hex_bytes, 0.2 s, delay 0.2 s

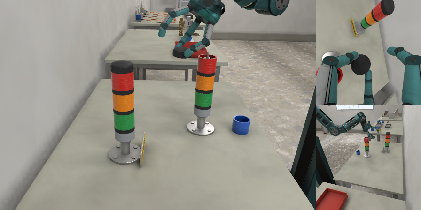R 61 158 731, -58 79 -19, -65 -31 69, 70, tips 0 -37 153, 51 29 153, -30 17 152. Base. Camera 424, 1 42 91, 100 -2 0

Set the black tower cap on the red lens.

79875775180F7F77E29F3800800800800800800800800800800800800
